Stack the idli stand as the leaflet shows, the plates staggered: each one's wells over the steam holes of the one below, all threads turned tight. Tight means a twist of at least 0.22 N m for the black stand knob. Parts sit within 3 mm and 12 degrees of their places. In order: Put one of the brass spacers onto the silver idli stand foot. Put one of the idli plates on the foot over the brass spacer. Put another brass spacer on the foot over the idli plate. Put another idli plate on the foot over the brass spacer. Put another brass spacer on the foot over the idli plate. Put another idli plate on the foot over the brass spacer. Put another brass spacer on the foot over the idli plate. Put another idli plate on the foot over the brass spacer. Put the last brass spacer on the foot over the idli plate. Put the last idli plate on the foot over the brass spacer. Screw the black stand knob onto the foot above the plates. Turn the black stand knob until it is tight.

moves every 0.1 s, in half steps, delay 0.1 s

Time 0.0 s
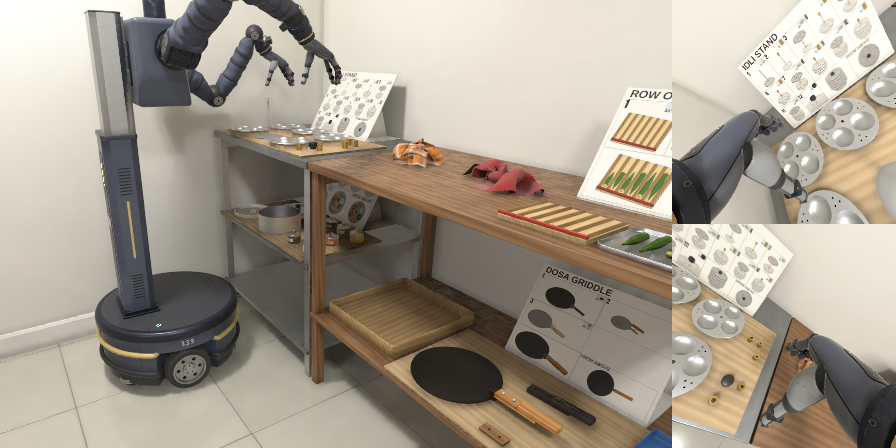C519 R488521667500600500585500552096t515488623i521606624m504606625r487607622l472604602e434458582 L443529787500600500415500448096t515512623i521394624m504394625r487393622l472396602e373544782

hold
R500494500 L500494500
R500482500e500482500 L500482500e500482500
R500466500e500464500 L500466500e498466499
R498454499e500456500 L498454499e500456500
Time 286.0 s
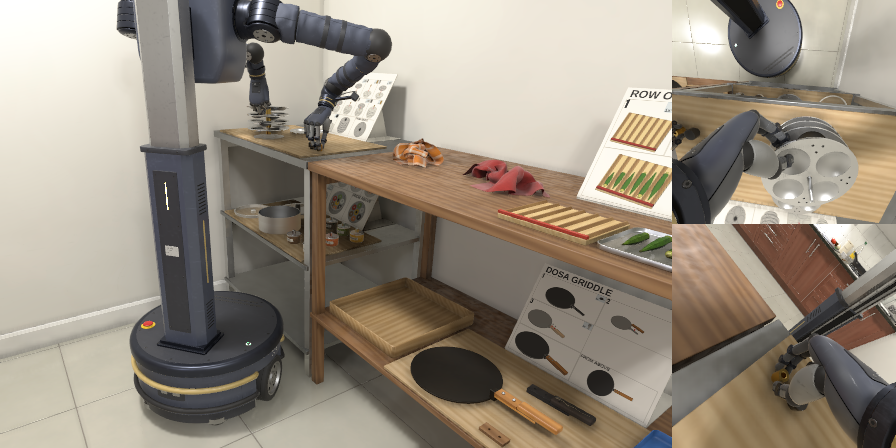C519 R489576670500600500445500417013t515532624i524561625m506560625r490540566l479539559e532493632 L431549726518558580511418557008t514464624i524441626m506441625r490457556l478458551e360499737

R498478499t502519493i499492497r500500497l501500497 L489490451r500503504l501501503
R497458501t501517494i498491497m500491497r500500497l501501498 L489476444r500501505l501501506
R493438508500504500500t501516494l501501498 L490442449e530464501
R485426522501512498500r500500497l500500498 L491410458r500499503e536410507
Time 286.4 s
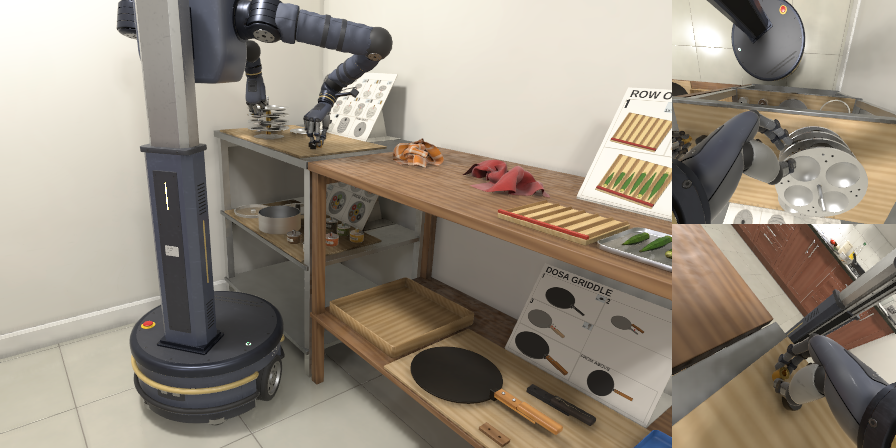C519 R489571670499600500445500417010t515536623i524562625m505560625r490540562l479540556e532491630 L429547717518558580511418557020t515471624i524435626m506435625r490461562l479461556e363499736

R470416544500522500500 L494392472502498501500r500500502e528366511
R457412563500530500500t501515494m500492496r500501497l500500498 L497384480r500500501
R447414576500534500500 L496380481e509356488
R442422585500534500500 L495382479e500342478
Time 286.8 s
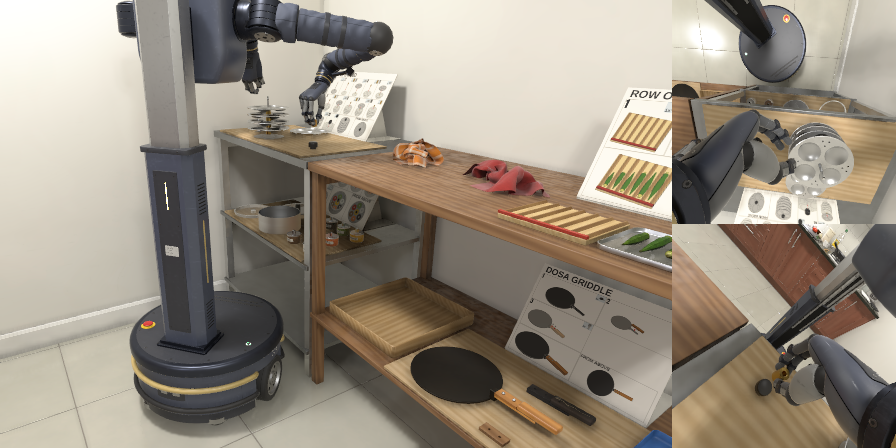C519 R483553679500600500432500426010t515536623i524562625m506559625r491540559l479540553e533488633 L428524709518557580510418556021t515471624i524435626m506435625r490460566l479461559e369477738

R438430590500534500500r499501499l500501498 L493398467502498501500e502366467
R437440591500532500500e484490582 L493424457501498503500e513412466
R435452597499532502500t501517494r499501499e476490585 L495472464e517460479
R431462602501532503500e468494588 L498514478e516482487
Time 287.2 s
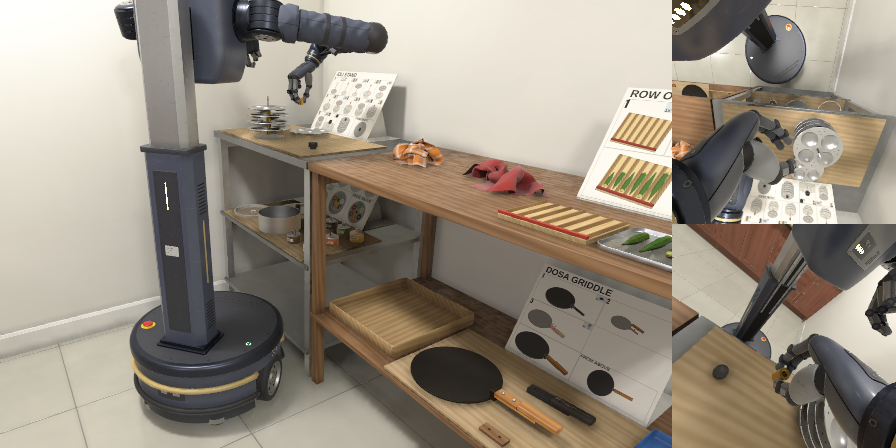C519 R469537699500600500416500446010t515535623i524561625m506559625r490541557l479541551e530487650 L426503702517556581511417555021t515471624i524435626m506435625r490460566l479461559e370449732

R427472605502530501500e462498588 L498522493e510490491
R427480605503528499500r500501499l500501500e455498590 L498508499e504496495
R427490605502526501500e447498587 L498500499500500500500e501500498
R427496605502524501500 Le500502500
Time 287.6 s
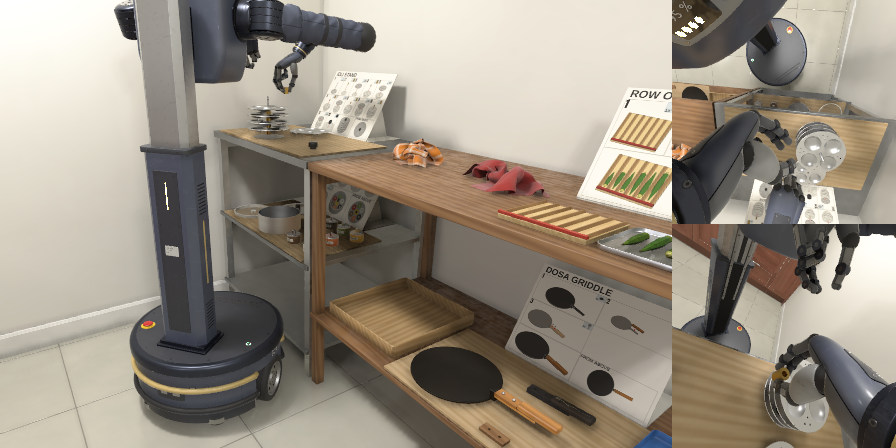C519 R454530721500600499406500467010t515535623i524561625m506559625r490542556l478541551e521486670 L426505699516556581511417555021t515471624i524435626m506435625r490460566l479461559e372446730

R431502600503524499500
R439504592503522499500t500516494
R454506570502516501500
R470504544502510501500
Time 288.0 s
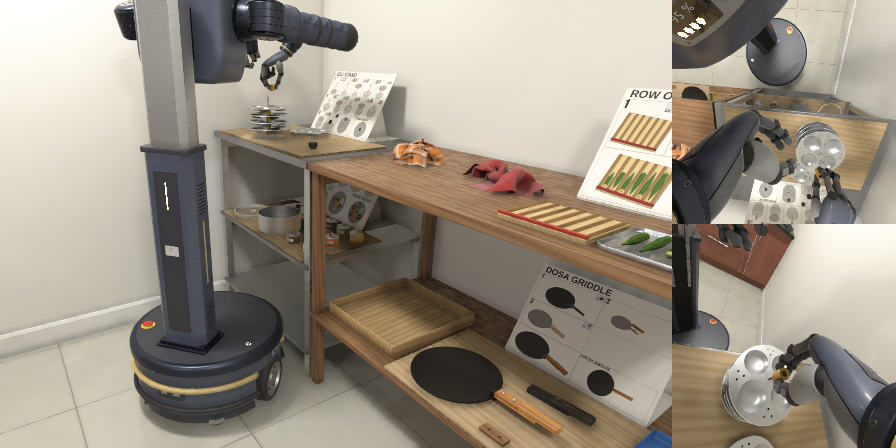C519 R439530743500600499401500484010t515535623i524561625m506559625r490543556l478542551e507486687 L426505699516556581511417555021t515471624i524435626m506435625r490460566l479461559e372446730

R485502522
hold
R502500501
hold
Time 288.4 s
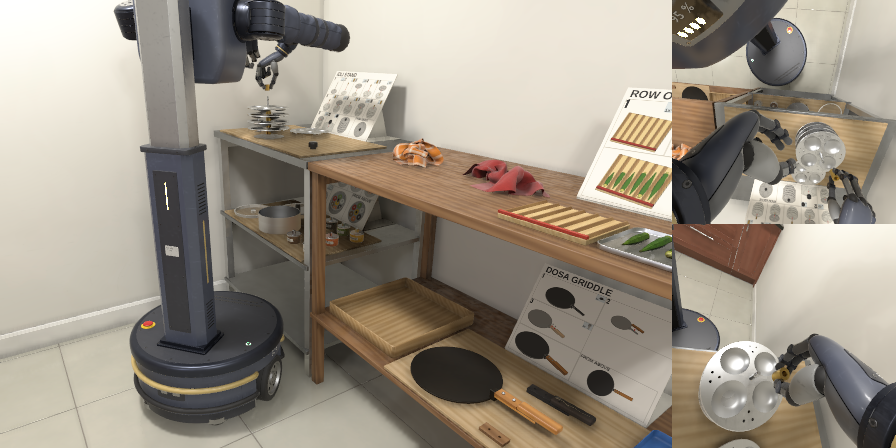C519 R434530750500600500401500488010t515535623i524561625m506559625r490543556l478542551e502486692 L426505699516556581511417555021t515471624i524435626m506435625r490460566l479461559e372446730

R500502500
hold
hold
hold
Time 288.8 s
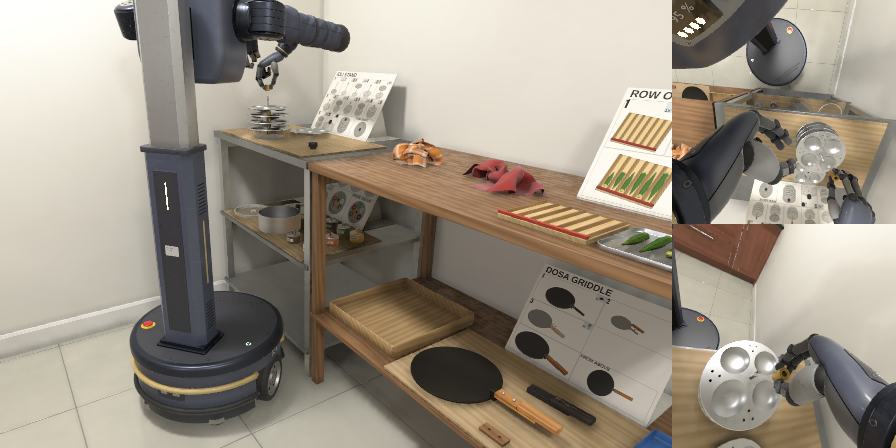C519 R434531750500600500401500488010t515535623i524561625m506559625r490543556l478542551e502486692 L426505699516556581511417555021t515471624i524435626m506435625r490460566l479461559e372446730

R504502484499502502500
R505506470499502504500
R506508468500500504500e526504476
R505510476
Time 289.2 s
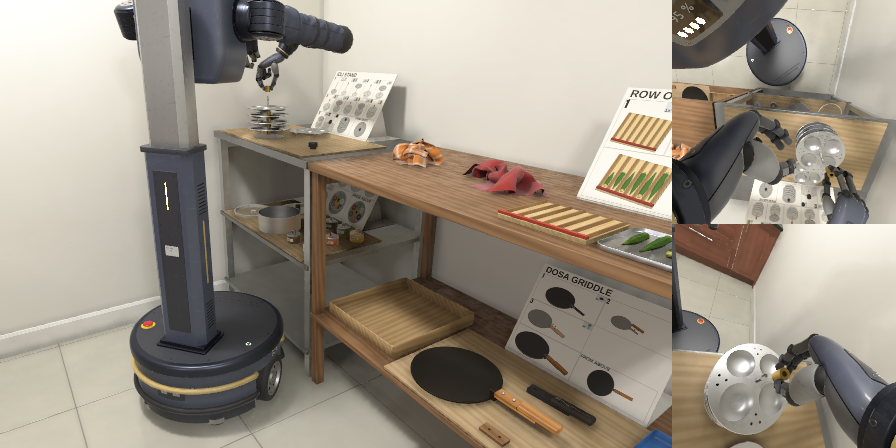C519 R435532746498600500401498489010t515535623i524561625m506559625r490543556l478542551e505487689 L426505699516556581511417555021t515471624i524435626m506435625r490460566l479461559e372446730

R503514486499500502500
R500518496
R497520501
R499522502
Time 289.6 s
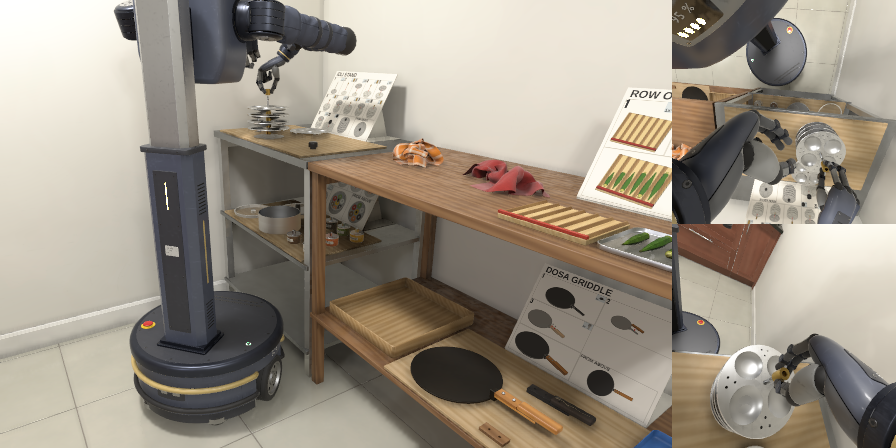C519 R435535743496600500401496489010t515535623i524561625m506559625r490543556l478542551e508489687 L426505699516556581511417555021t515471624i524435626m506435625r490460566l479461559e372446730

R500534500
R501544498t500515495
R500542500
R500532500
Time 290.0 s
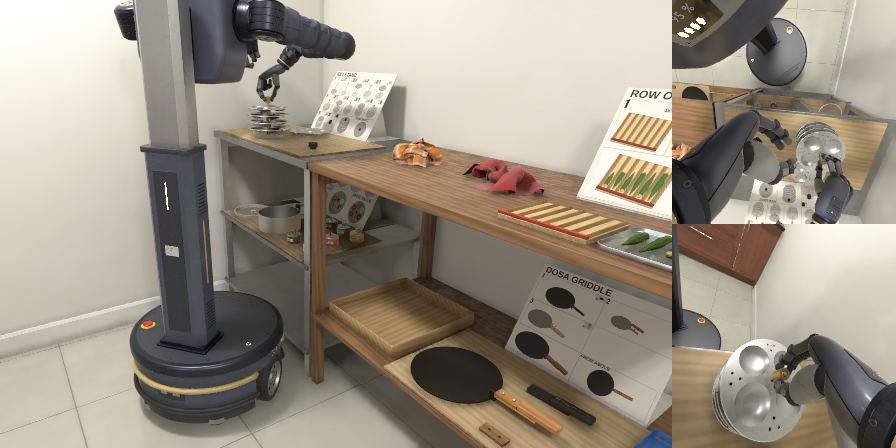C519 R436543743497600499401496489010t515535623i524561625m506559625r490543556l478542551e507493686 L426505699516556581511417555021t515471624i524435626m506435625r490460566l479461559e372446730

R498516499
R500504500
hold
Rt500515495i499492497m500493497
Rt500511497i499494498m500495498
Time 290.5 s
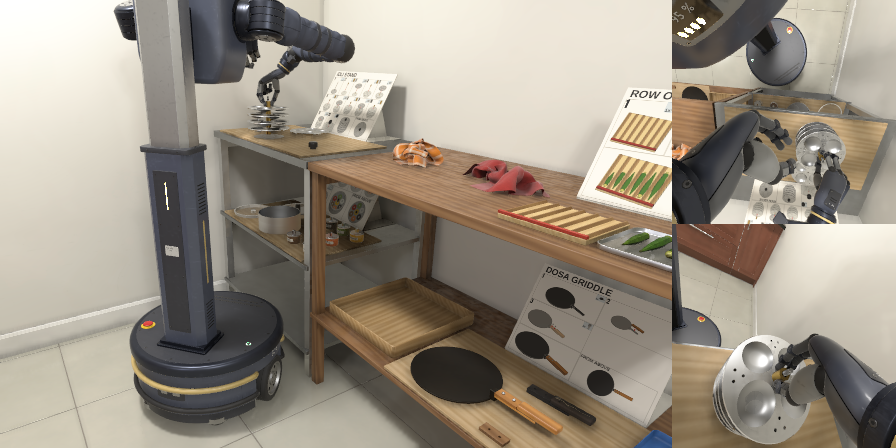C519 R435546743496600500401496489010t514535623i524561625m506559625r490543556l478542551e507495686 L426505699516556581511417555021t515471624i524435626m506435625r490460566l479461559e372446730

Rt500504499i499498499m500498499 L500490500e498486495
R500500500500498500500t500499500i500501500m500501500 L500482500e495476492
Rt500498500i500502500m500502500 Le496484494
R499498502500500500500t500497500i500503500m500503500 L498496499
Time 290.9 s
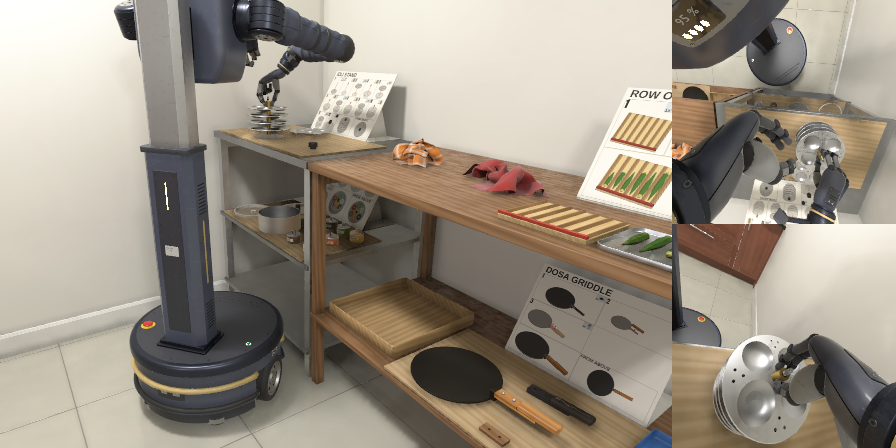C519 R435546743496600500401496489012t514534624i524562625m506560625r490543556l478542551e507495686 L426503699516556581511417555021t515471624i524435626m506435625r490460566l479461559e372444729

R499486515t500496500i500504500m500504500
R497466529500502500500t500493500i500506500m500507500r500500503l501498503
R499440542500510496500t501494500i500506500r500499504l500499503e485458522 L500500500
R505416549500522494500i500503500m501504500r500498507l500499504e490442520 L500500500
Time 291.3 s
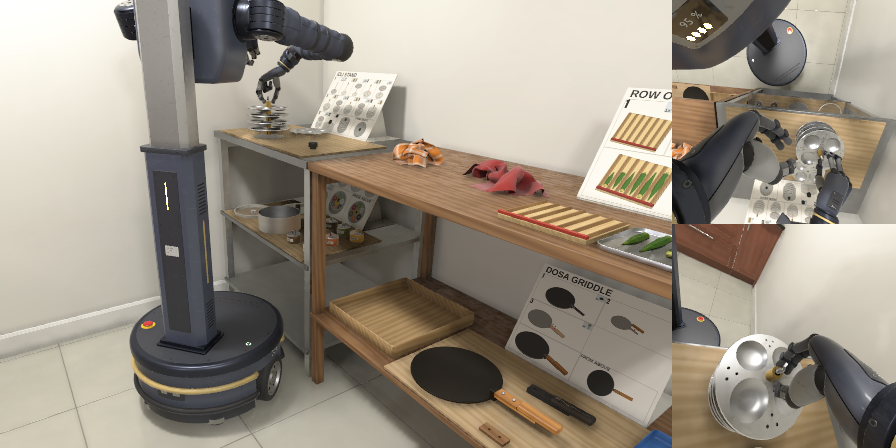C519 R435543747496600500401496489022t514529624i524567625m506565625r490542557l478542551e505493688 L426503699516556581511417555021t515471624i524435626m506435625r490460566l479461559e371443729

R519410533501542487500i500500501r500499504l500499502
R532414512498560482500r500501504l501498504
R539424504496568481500i500499500r500500502
R539436504492568482500t500499501r500500502l501499504
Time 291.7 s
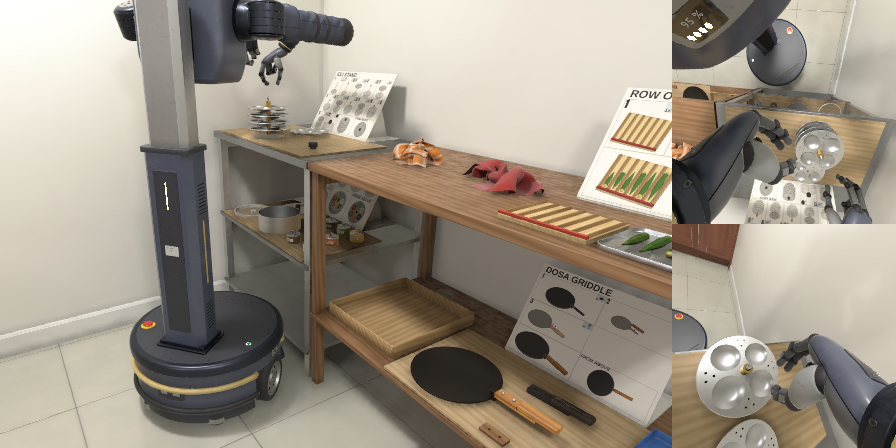C519 R439524754506600498402506519029t515525624i524569626m506569625r490541563l478540556e507480689 L426503699516556581511417555021t515471624i524435626m506435625r490460566l479461559e371443729

R538452506490568481500l500500502e507434488
R538468508489568483500r500499501e505442487
R539488509487570484500r500499501e498458495
R540506507483570487500e494472500
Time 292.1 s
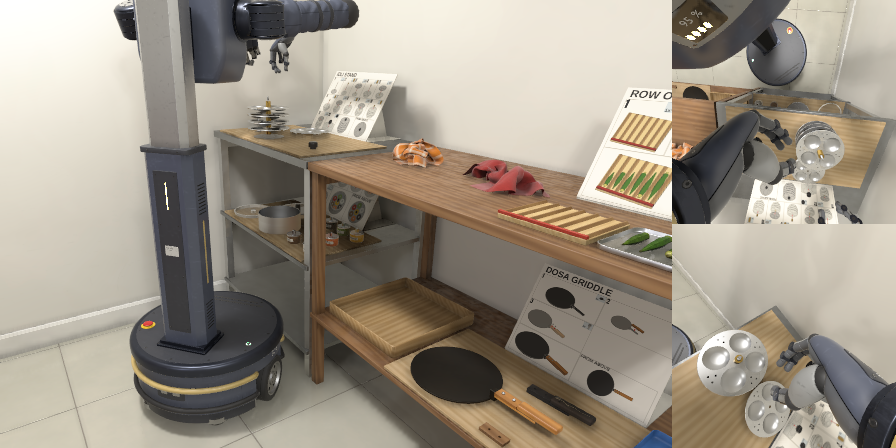C519 R449513755515598486427521565029t515524625i524569625m507569625r490541565l478539559e509466685 L426502699516556581511417555021t515471624i524435626m506435625r490460566l479461559e371443729

R542526508483568489500
R544548508482568491500
R544576508481568493500
R543598506481566495500
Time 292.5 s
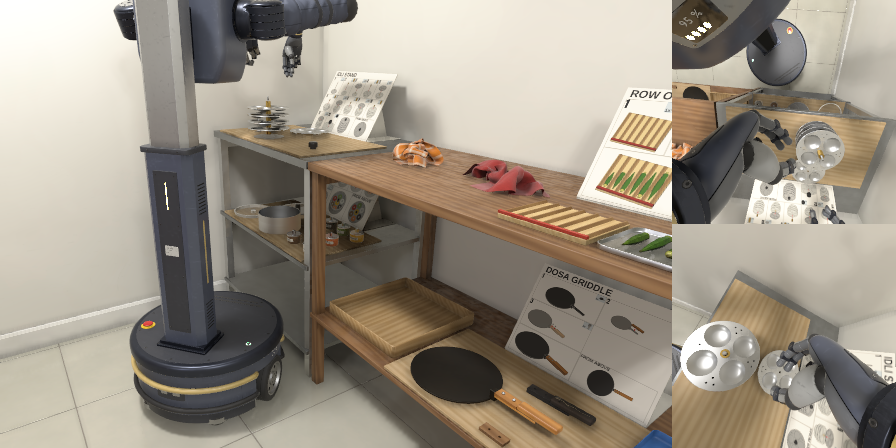C519 R458518756510593466471536589029t515524625i524569625m507569625r490540566l478539559e508463686 L426503699516556581511417555021t515471624i524435626m506435625r490460566l479461559e371443729

R543616506481564499500e492544514
R541624505482562502500e490550515
R539622504484558502500e487554517
R535614503486552503500
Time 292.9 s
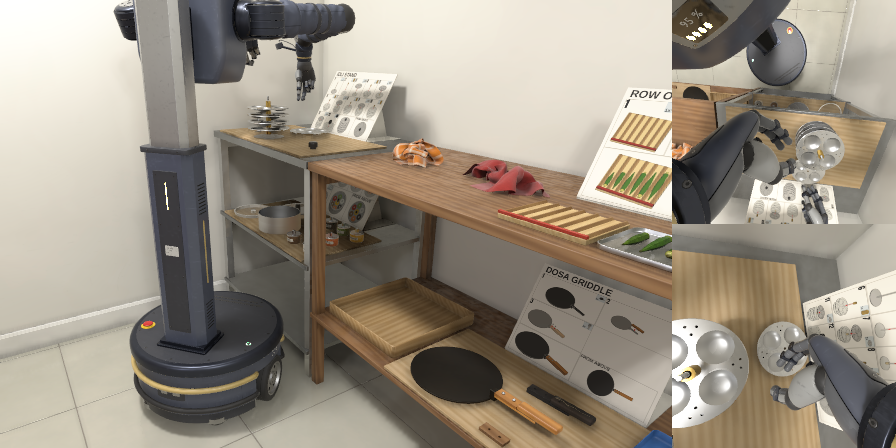C519 R467543756490587451516550585029t515524625i524569625m507569625r490540566l478539559e506473689 L426503699516556581511417555021t515471624i524435626m506435625r490460566l479461559e371443729

R527586502490538503500
R517556500495526502500
R508526501497514501500
R503508499
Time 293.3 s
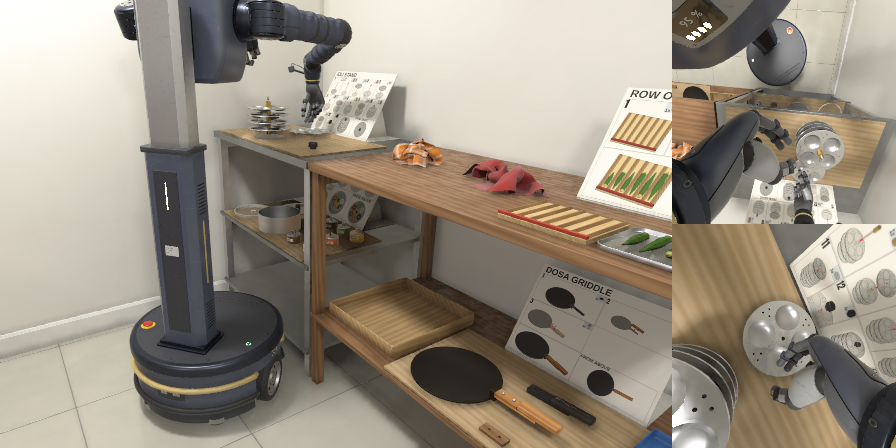C519 R472562757472582450539557572029t515524625i524569625m507569625r490540566l478539559e504483691 L426503699516556581511417555021t515471624i524435626m506435625r490460566l479461559e371443729

hold
hold
hold
R500518500t500506499i500496500m500496500
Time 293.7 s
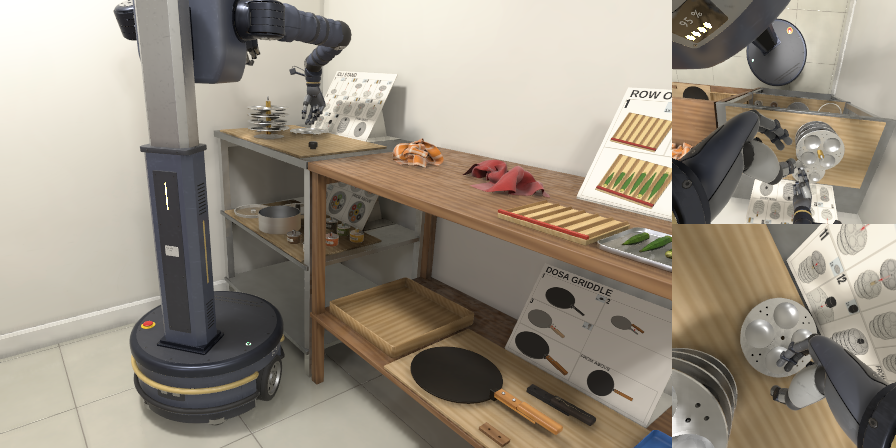C519 R473563757472582450540558571029t515524625i524569625m507569625r490540566l478539559e504484691 L426503699516556581511417555021t515471624i524435626m506435625r490460566l479461559e371443729

R500536500
R500542500t500505500i500495500m500496500
R501536498t500502500i500499500m500499500
R504524484t501513496i499493498m499494498r500500498l501500499
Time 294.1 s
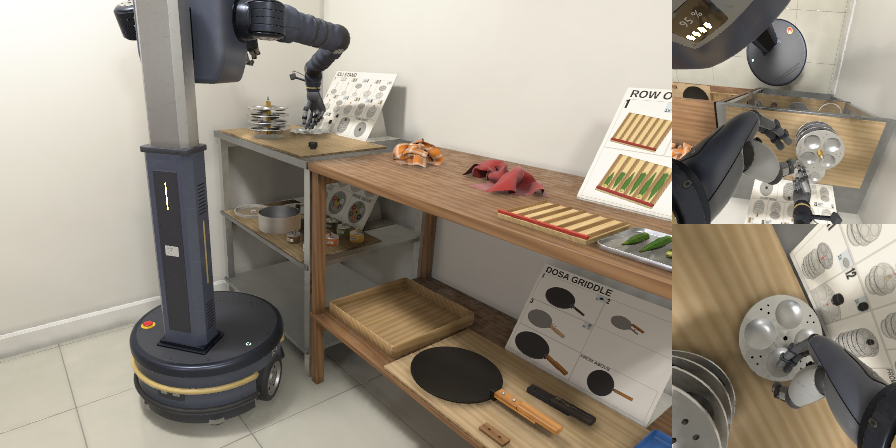C519 R473569757472582450540558571020t515530624i524565625m506565625r490540566l478539559e502488692 L426503699516556581511417555021t515471624i524435626m506435625r490460566l479461559e371443729

R507514464t500503499i499498500m500498500r500500501l501500500
R515506450t501512496i499493498m500494498r500500498l500501498e537486469
R517502440t502517493i499491497m500493497r500500497l500500497
R518502436t502516494m500494498r500500497l501500497
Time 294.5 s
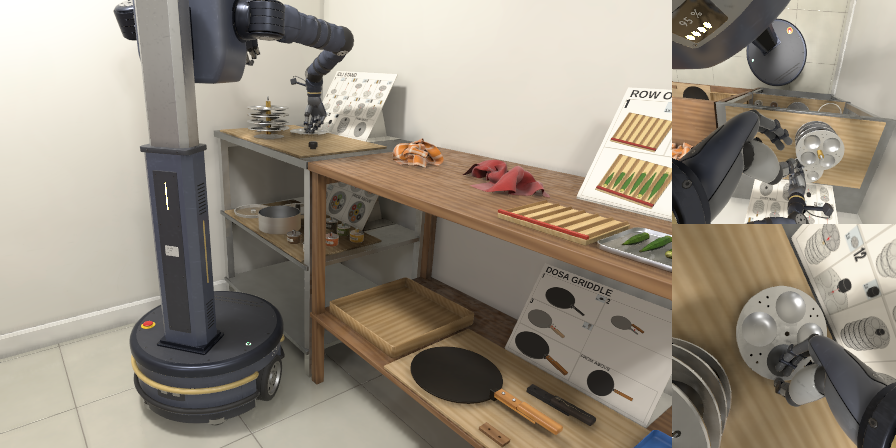C519 R475573751472582450540557571007t516537622i523560624m506559623r490540565l479539559e507488687 L426502699516556581511417555021t515471624i524435626m506435625r490460566l479461559e371443729

R519500439t499487504i501506502m500506503r500500502l500500502
R517500438m500510505r500500502
R517502438m500511505r500500502
R518504436t499494502i500503501m500509504r500500502
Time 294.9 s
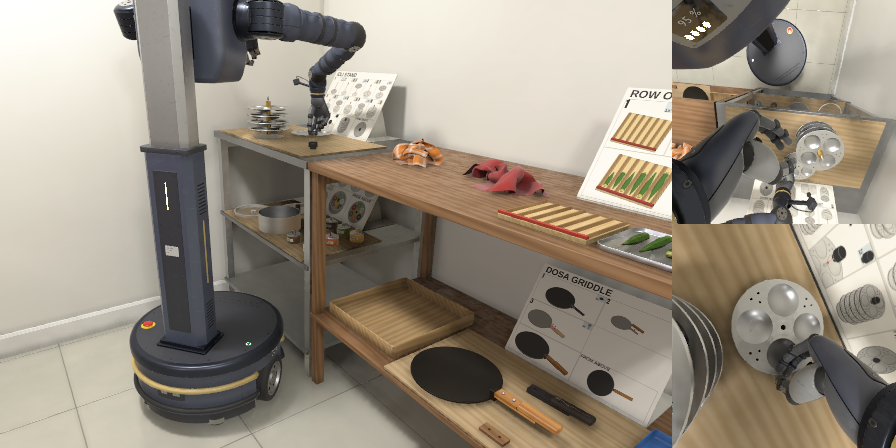C519 R478573737472582451540557572007t516537623i523560624m506558623r490540565l479539559e516485677 L426503699516556581511417555021t515471624i524435626m506435625r490460566l479461559e371443729

R518506436m500508503e531490454
R518506436i500502501m500507502r500500501e529488453
R517506438
R515506444
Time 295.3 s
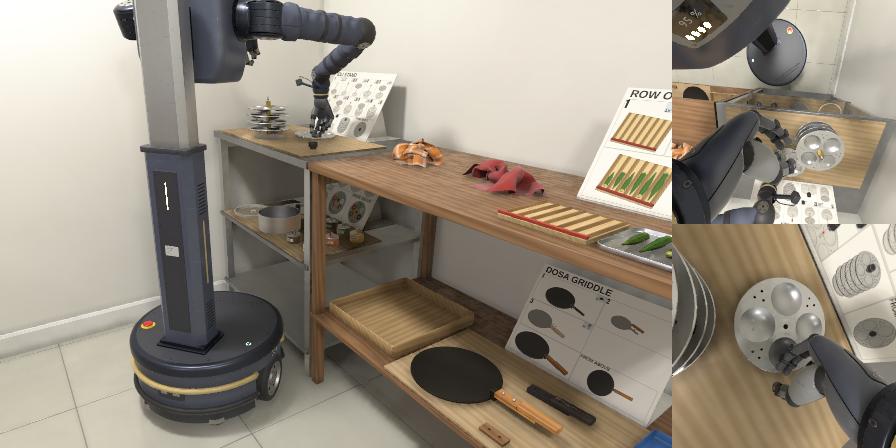C519 R482573724472582451540557572016t515531624i523562625m506562626r490540566l478539559e523483667 L426503699516556581511417555021t515471624i524435626m506435625r490460566l479461559e371443729

R513506456
R507504475
R502504490
Ri501501500
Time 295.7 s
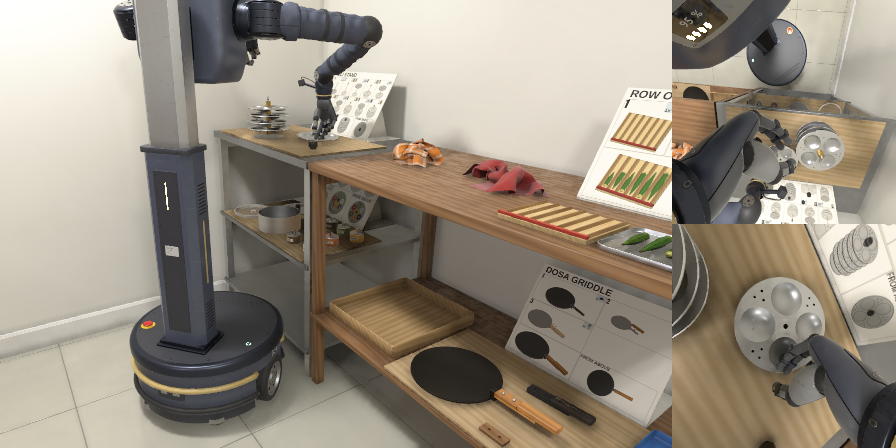C519 R485573714472582451540557572017t515531625i523563626m506564626r490540566l478539559e527482659 L426502699516556581511417555021t515471624i524435626m506435625r490460566l479461559e371443729

R501506498
R501502498t500497500i501504500m500508501 L502502501500498500500t500504500i500496500m500496500
R500484500i501505500 L509510504497490501500e507492494
R506464502499502502500i500505501m500508501 L517520506491480501500t500504500e511498494
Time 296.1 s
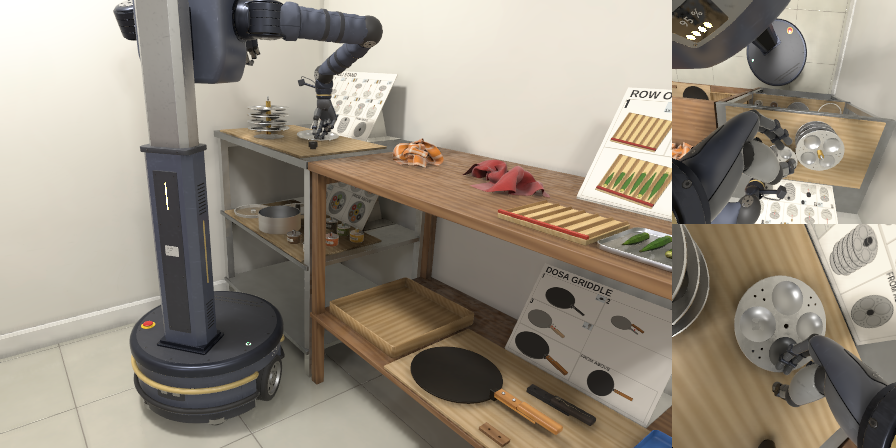C519 R485572714472582450540557572018t515530625i524563625m506564626r490540566l478539559e527482659 L426503699516556581511417555022t515472624i524434626m506434625r490460566l479461559e371443729

R532446495498514506500i499501500m500502500 L531532510485464501500e521520502
R560440483495528509500i499499500m500496499 L540546513478450500500e528538506
R590462483494546515500m500495499 L545554517475442497500
R605490495496560522500m500496499 L548558521474440494500e518564515
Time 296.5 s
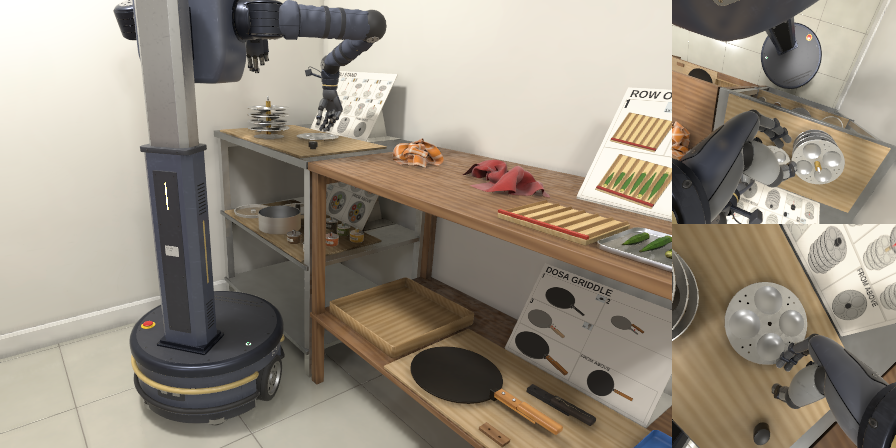C519 R491562713464580453546560566025t515528625i524567626m506570626r490540566l478539559e530478651 L431510701494565576495424565029t515475624i524431626m506431625r490460566l479461559e376447729

R595508521496564526500 L548560521474440490500e510574519
R573518550499564525500 L544560524475438486500e502592522
R546524576502562522500 L542558525479438483500e495586519
R526526587505556519500 L539560526479438481500e488568515
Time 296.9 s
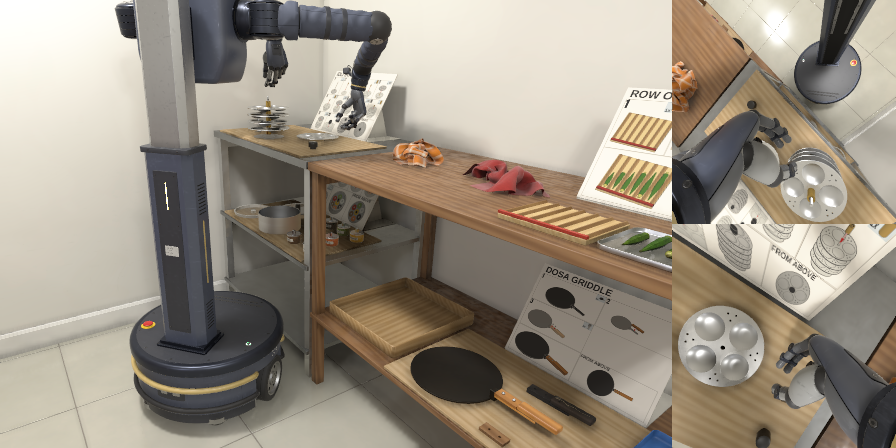C519 R510562717432569476559571539023t515528625i524566626m506566625r490540566l478539559e532480644 L441524705468579552459439567029t515475624i524431626m506431625r490460566l479461559e379463732

R512522573508542514500 L540560524483438478500e480558514
R505514549505528508500 L541558522485438477500
R500508523503514503500 L540558520488438476500e477574508
R498502510502504501500 L538558519491438473500
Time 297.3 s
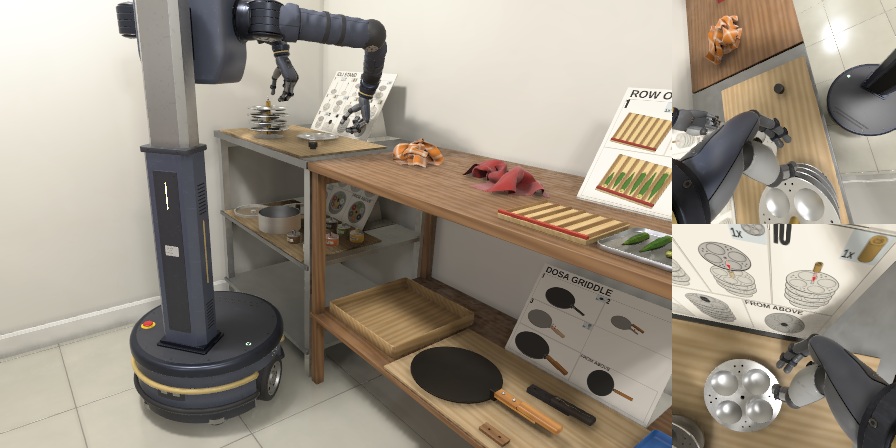C519 R514566735420560504560577521023t515528625i524566626m506566625r490540566l478539559e529486653 L451539709462591519419458541029t515475624i524431626m506431625r490460566l479461559e375482735

L536560518494438472500
L535560520496438471500
L538560519501438470500
L537558516504438472500
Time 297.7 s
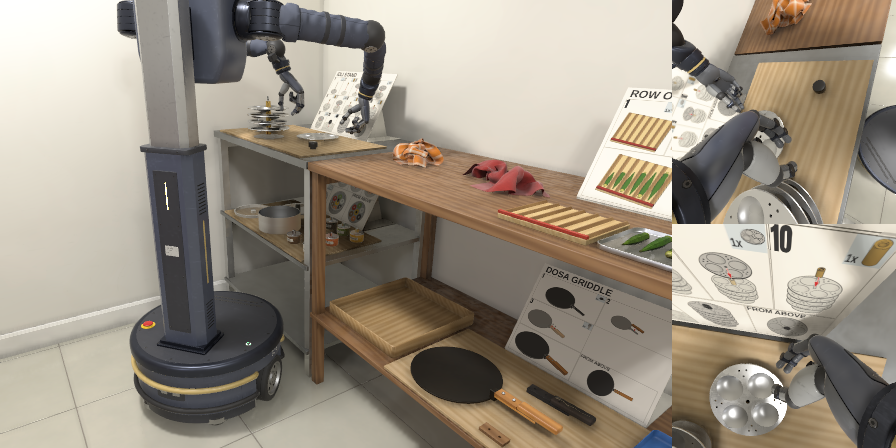C519 R513567736420560505560577521023t515528625i524566626m506566625r490540566l478539559e529486654 L459552713475597501403475505029t515475624i524431626m506431625r490460566l479461559e371491736

L535556514506442472500
L532550510507446475500
L525538507507460481500
L518524505507474488500e507540481
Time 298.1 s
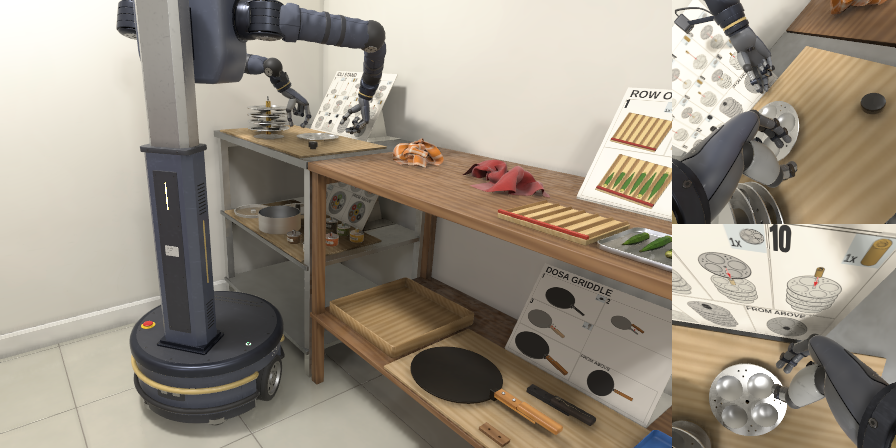C519 R514567736420560505560577521023t515528625i524566626m506566625r490540566l478539559e529486653 L467564716494600497408494461029t515475624i524431626m506431625r490460566l479461559e371503733

L509512504505486493500e502534484
L502502501503494497500e500524489
hold
L500500500
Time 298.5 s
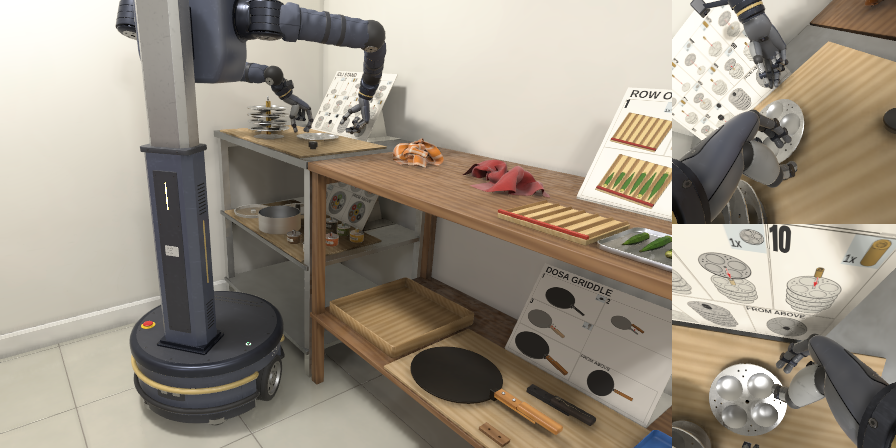C519 R514567736420560505560577521023t515528625i524566626m506566625r490540566l478539559e529486654 L470568717500600500414500449029t515475624i524431626m506431625r490460566l479461559e371510729

hold
hold
L499512497e497522490
R500498500500498500500 L499524497e494540483
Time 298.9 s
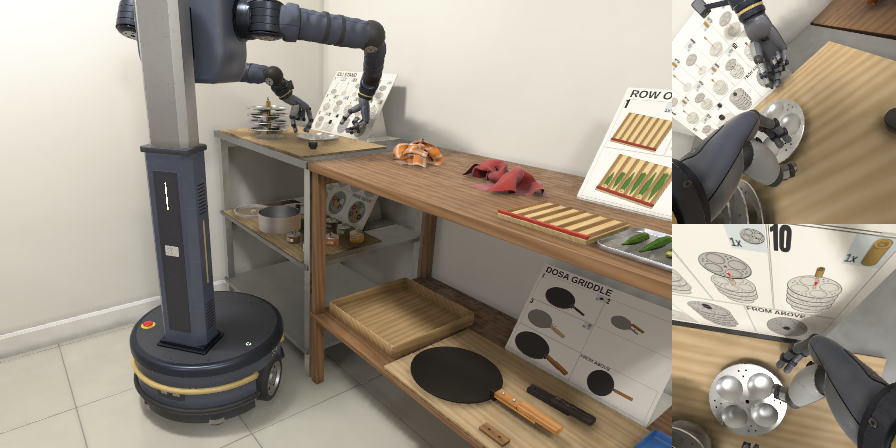C519 R514567736420560505560577521023t515528625i524566626m506566625r490540566l478539559e529486654 L470568717500600500414501449029t515475624i524431626m506431625r490460566l479461559e371511729

R500498500500500500500 L498528499e495538481
R496500500 L499526502e496530483
R485508499 L500524500e495526485
R474514501 L500522500e497524486
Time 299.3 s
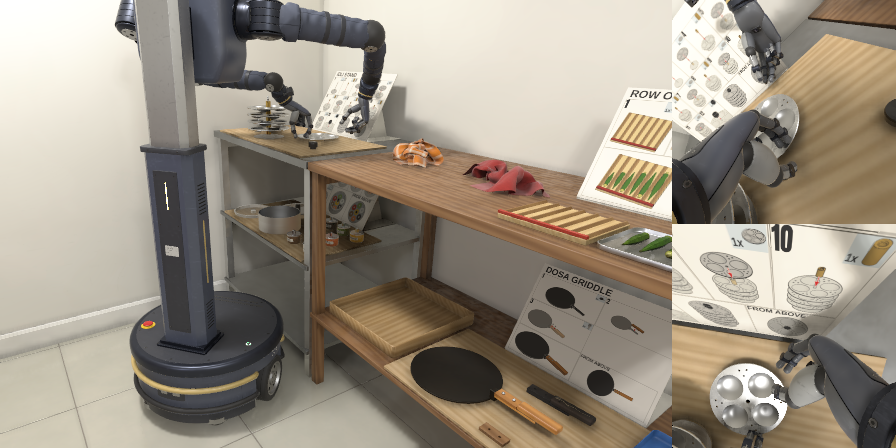C519 R513567736420560505560577521023t515528625i524566626m506566625r490540566l478539559e529486653 L470574717500600500414500449029t515475624i524432625m506431625r490460566l479461559e370518726

R467516502 L498516499e497516490
R463518503 Lm501498501
R465518502 Li500498500
R472514500
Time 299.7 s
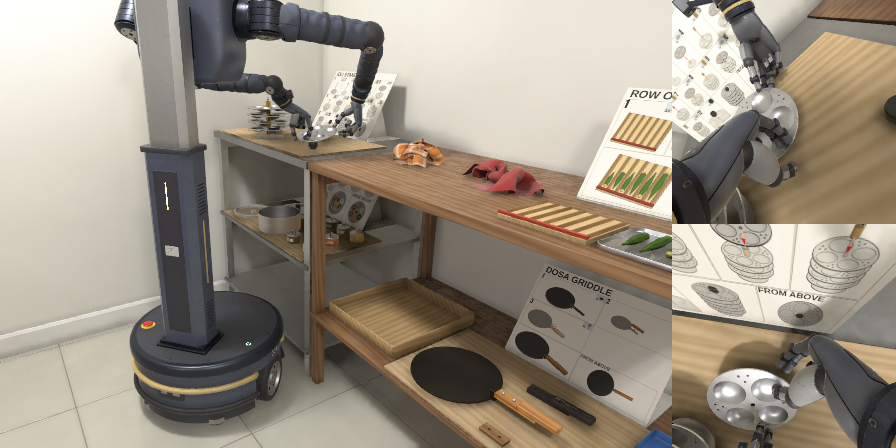C519 R505570736420560505560577521023t515528625i524566626m506566625r490540566l478539559e528487655 L470576716501600501414501449028t515475624i524432625m506433625r490460566l479461559e370522724

R483508500 Li500498500m500497501
hold
Li500498501m500497502
Lm500497502
Li501497501m500496502
hold
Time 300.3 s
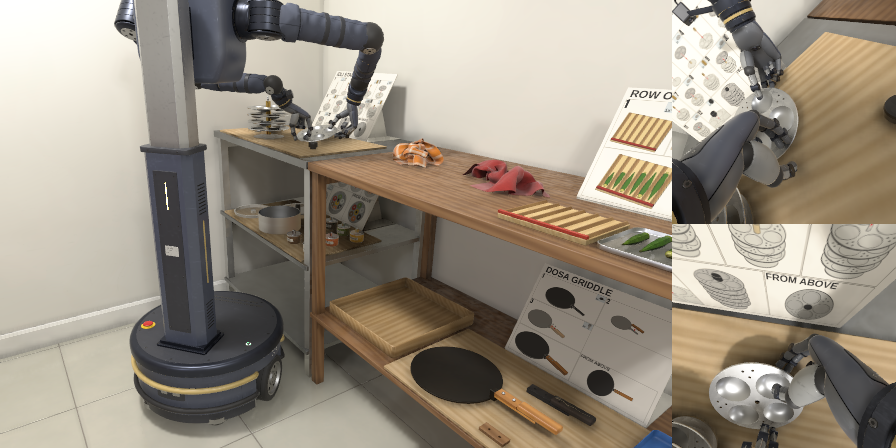C519 R502572736420560505560577521023t515528625i524566626m506566625r490540566l478539559e528487655 L470576716501600501414501449029t515475624i524432625m506432625r490460566l479461559e370522724

hold
R502502501
Lm500495502
hold
R501500503
hold
R499500502500498500500t500505500i500494500m500495500 Lt500499500i500501500m500499501
R498502499500496500500 Lt501490498i499505499m500504499r500500499l500499499
R498502499t500505500i500494500m500495500 Lt502476493i498512497m500511496r500500497l500500498
Rt500505500i500494500m500495500 L499506502t504465485i498518494m499517493l501500497
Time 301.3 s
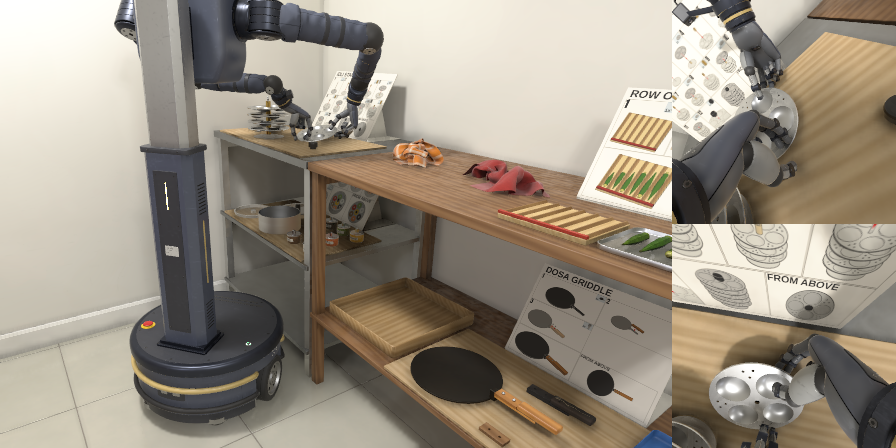C519 R502572736420560504560577522016t515531625i524562626m506562625r490540566l478539559e528488655 L470576716501600501414501449025t515473624i524433625m506433625r490460566l479461559e370522724

Rt500505500i500494500m500495500 Lt503472487i498515495m499514494r500500497l501500497
R498498499t500505500i500499499m500495500 Lt501490496i499507498m500506499r500500497
Rt500505500m500495500 Lt498522509i501492503m501489506r500500502l500500502
Rt500505500m500495500 Lt498522508r500500502l500500502
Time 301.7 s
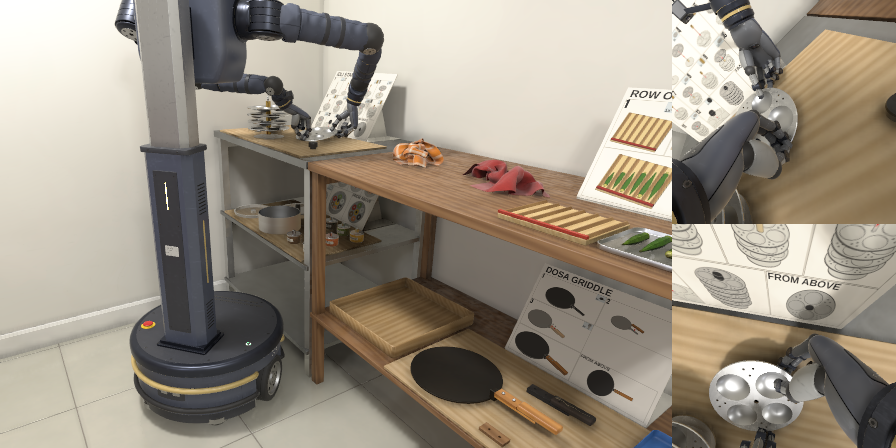C519 R502572736420560504560577522005t515537625i524557626m506557625r490540566l478539559e528488655 L470577717500600500414500449000t517450616i522443623m505447620r490460562l479461556e370522724

Rt500505500m500500499 Lr500500502
Rt502514494i499493498m499494496r500500499l501500499 Li501495501m500493502r500500502l500500502
Rt503527486i497486495m499486492r500500497l501500497 Li501495501m500494502
Rt505535478i496481492m498480488 Lm500494502
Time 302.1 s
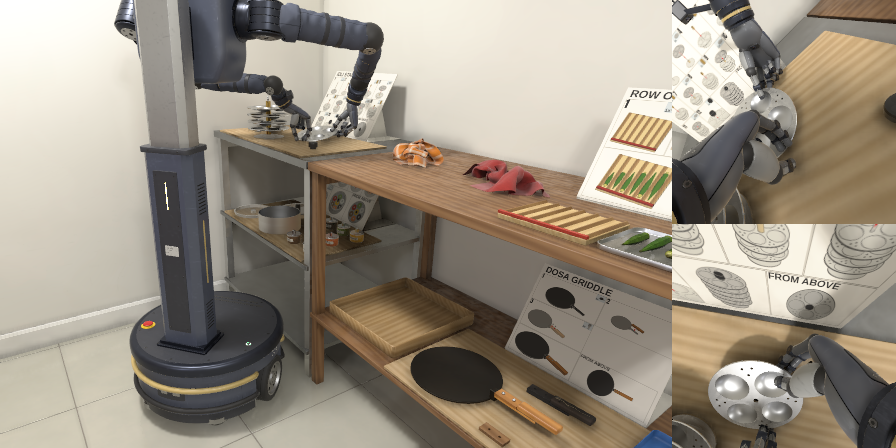C519 R502572736420560504560577522000t515541625i524558625m506556625r490540566l479539559e528487655 L470576716500600500414501449018t515471624i523438625m506438624r490460564l479461558e370522724

Rr500500497 Li501496501
Rt504532482i498485493m497482490r500500497l500500498 Lm501494502
Rt502524488i500488495m498486493r500500497l500500498 L497492497
Rr500500497l500501498 L490476488i500496501
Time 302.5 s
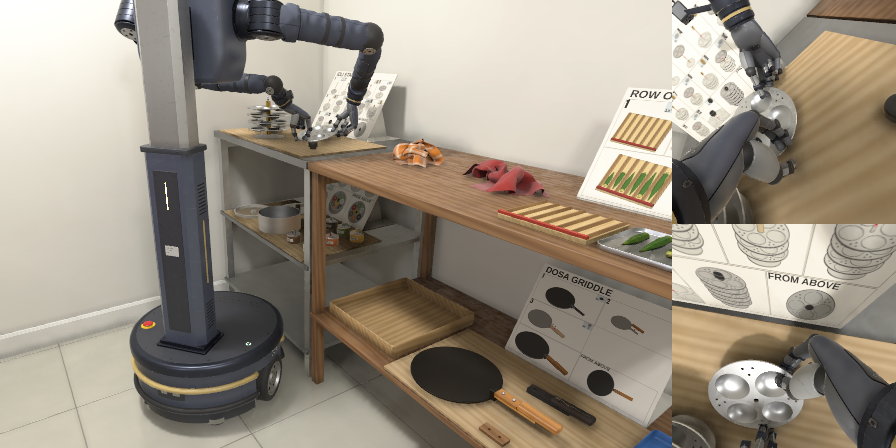C519 R502572736421561504560577522000t516542623i521556624m507554625r490540562l479540556e528487655 L470576716500600500414501449020t515471624i524436625m506437624r490460566l479461559e370522724

Ri499489496r500500497l500501498 L473456470i499500500m500499501
Rl500501498 L451442445i499502500m500503500
Rr500501498l500501498 L428446431m499504499
L414462428e456502513
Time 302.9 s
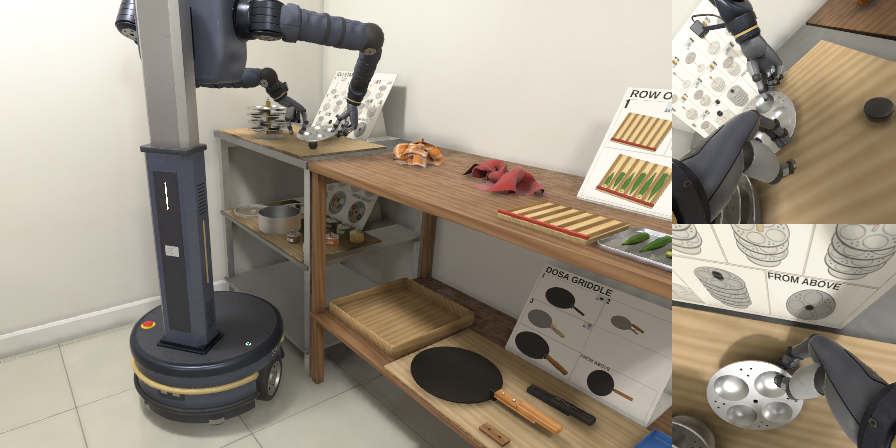C519 R502572736420560504560577522000t517542624i524555625m509554625r490540559l479541553e528488655 L464568710501600501414501449024t515472624i523434626m507432626r490460566l479461559e366521726

R500490500e501490503 L419478439
R500472500i497490496m496485492r500501499l500501499 L437488457
R501458503 L463494473
R500450500 L485498488
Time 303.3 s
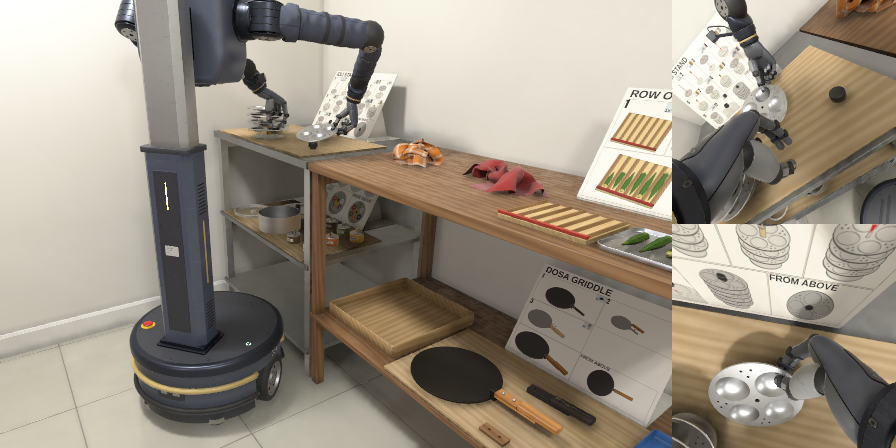C519 R502569736421561504560577522000t516542623i524555625m507555625r490541557l478542552e528485655 L447561697501600501414501449022t515472624i523435626m506435625r490460566l479461559e357522728

R500440500499496504500m503488494r499501499
R502428501496490505500t503529485i498487494m504488493
R503420503494486504500t503532482i497485493m502485491r499501499
R501416503492482503500t503535480i496485493m496481489r500501499
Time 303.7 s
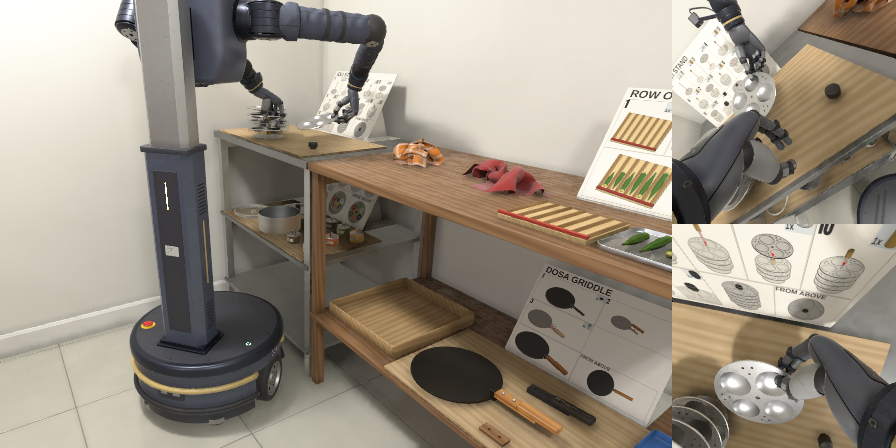C519 R502556736420559500558578523000t516541624i524555624m508554625r490542556l478542551e530481653 L446561695500600500414501449022t515472624i523435626m506435625r490460566l479461559e356522727

R493416508492478505500m495481488e490470526
R482418514491476507500m498481489e485468539
R460430525486470508500i499484493
R436450539482464508500
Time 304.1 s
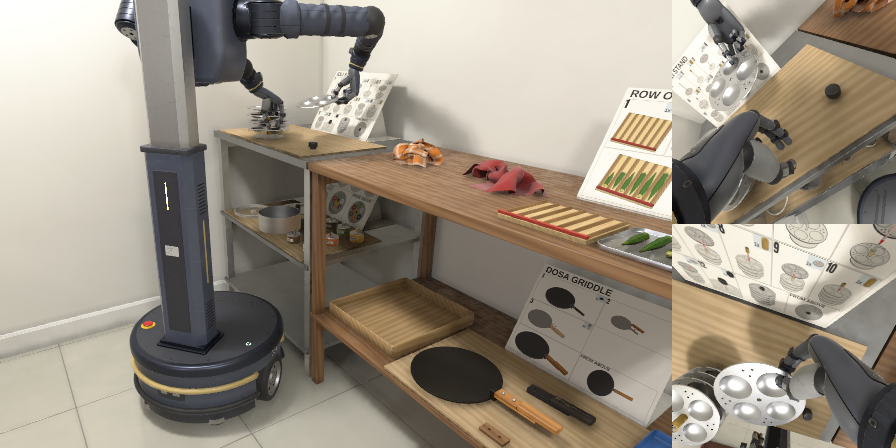C519 R501538737419556484552581527000t514542623i521555624m507554625r490543556l478542551e528475658 L446561695500600500414501449022t515472624i523435626m506435625r490460566l479461559e356522727

R417474549483462506500
R407502552483464504500 L497500501
R416512545485470505500
R438512532490480503500e437508568
